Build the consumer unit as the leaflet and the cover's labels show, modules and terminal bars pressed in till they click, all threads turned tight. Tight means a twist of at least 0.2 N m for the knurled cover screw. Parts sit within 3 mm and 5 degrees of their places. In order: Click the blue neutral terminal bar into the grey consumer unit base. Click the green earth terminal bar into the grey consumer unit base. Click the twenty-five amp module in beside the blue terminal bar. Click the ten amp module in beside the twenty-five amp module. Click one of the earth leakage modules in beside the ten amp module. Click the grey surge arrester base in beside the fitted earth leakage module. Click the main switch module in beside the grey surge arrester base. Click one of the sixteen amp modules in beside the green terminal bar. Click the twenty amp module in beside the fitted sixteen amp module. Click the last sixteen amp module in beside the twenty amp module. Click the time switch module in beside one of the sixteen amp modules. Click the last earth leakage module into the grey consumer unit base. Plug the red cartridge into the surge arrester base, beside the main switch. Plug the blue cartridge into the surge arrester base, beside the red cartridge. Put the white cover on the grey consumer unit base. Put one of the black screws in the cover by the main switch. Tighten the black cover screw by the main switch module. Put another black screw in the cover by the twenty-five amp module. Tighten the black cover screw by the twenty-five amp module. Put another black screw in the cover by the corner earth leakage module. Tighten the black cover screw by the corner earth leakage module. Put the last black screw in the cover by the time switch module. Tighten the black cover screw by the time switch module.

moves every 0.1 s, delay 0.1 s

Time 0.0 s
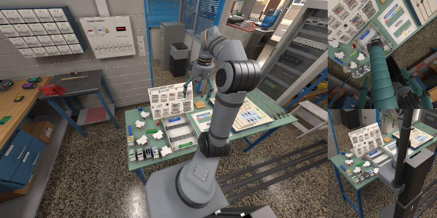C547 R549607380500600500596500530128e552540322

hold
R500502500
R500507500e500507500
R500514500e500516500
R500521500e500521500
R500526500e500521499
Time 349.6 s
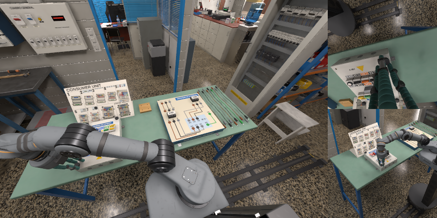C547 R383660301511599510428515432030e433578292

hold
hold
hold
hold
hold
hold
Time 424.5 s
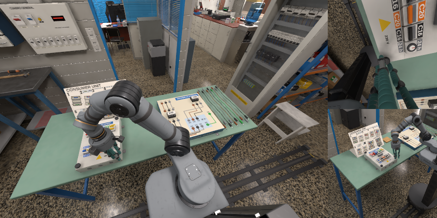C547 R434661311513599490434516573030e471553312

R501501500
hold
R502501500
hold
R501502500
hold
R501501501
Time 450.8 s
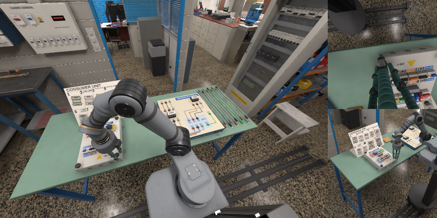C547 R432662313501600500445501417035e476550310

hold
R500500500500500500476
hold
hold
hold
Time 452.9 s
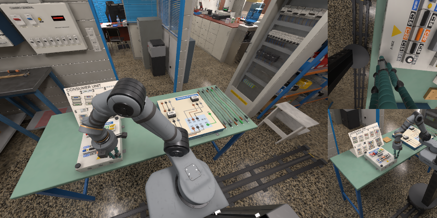C547 R432663313501600500416501555024e475549309

R500499500501553500500
R500499500501553500500
R500499500501553500500
R500499500501552500500
R500499500501552500500
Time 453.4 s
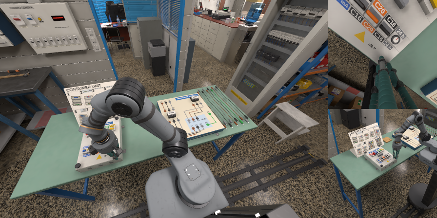C547 R432663313500600500490500599024e475549309

R500499500501553500500
R500499500501554500500e501501500
R500499500501553500500
R500499500500552500500
R500499500500553500500
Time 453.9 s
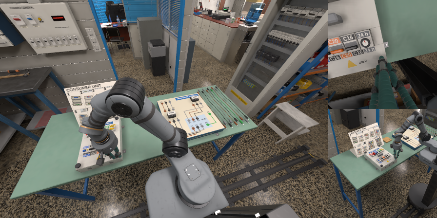C547 R432663313500600500582500557024e474549309

R500499500501553500500
R500499500501553500500
R500499500501553500500
R500499500501553500500
R500499500501553500500
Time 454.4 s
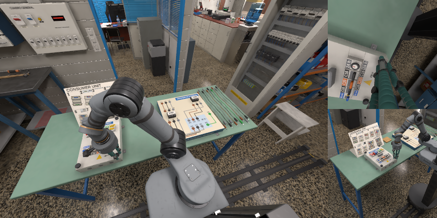C547 R432663313501600500593500463024e474548308

R500499500501553500500
R500499500501552500500
R500499500501552500500
R500499500500553500500
R500499500500549500511
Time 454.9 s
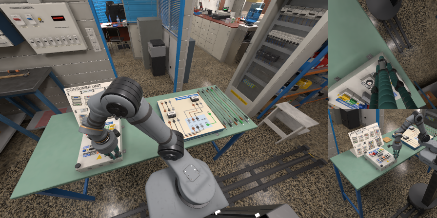C547 R432663313501600500531500405024e473547307

R500499500500531500500
R500499500500512500500
hold
R500500500500496500500
R500500500500476500500
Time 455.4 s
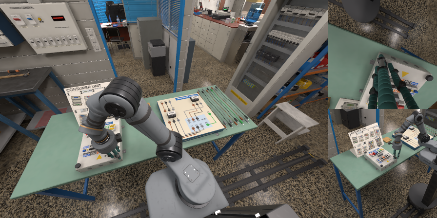C547 R432662313501600500484500401035e473547307

R500500500500456500500
R500500500500447500500
R500500500500445500500
R500500500500444500500
R500500500500444500500
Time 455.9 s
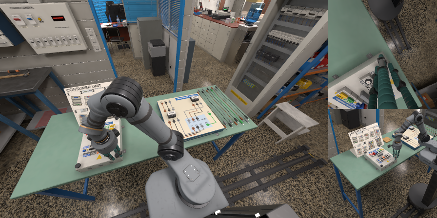C547 R432662313500600500563500422035e473547307

R500500501500444500500
R500500500500444500500
R500500500500444500500
R500500500500445500500
R500500500500445500500
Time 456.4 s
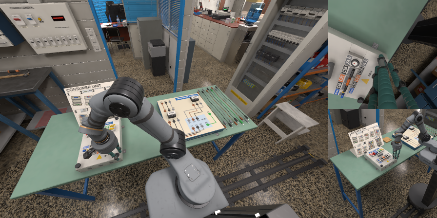C547 R432662313500600501599500514035e474548308

R500500500500445500500
R500500500500444499500
R501500500500444499500
R500500500500444500500
R500500500500448500500
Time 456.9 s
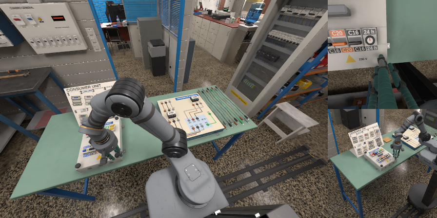C547 R432662313500600501539499592035e475549309

R500500500500468500500
R500500500500488500500
hold
R500500500500500500476
hold
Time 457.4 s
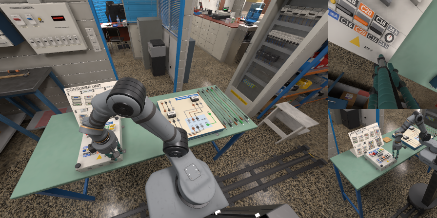C547 R432662313500600501500499600035e475549309

hold
hold
hold
hold
hold
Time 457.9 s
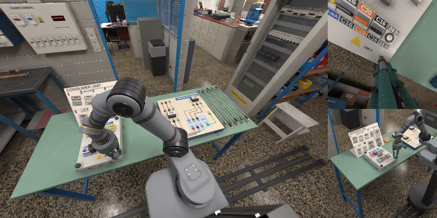C547 R432663313500600501500499600025e475549309

hold
hold
hold
R500500500500519500500
R500500500500538500500
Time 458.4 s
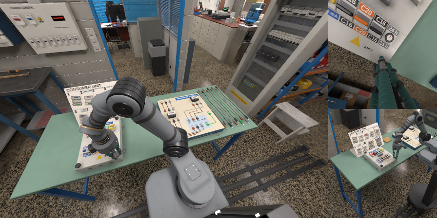C547 R432663313500600501500499600024e475549309

R500500500500546500500
R500500500500546500500
R500500500500546500500
R500500500500546500500
R500500500500542500500
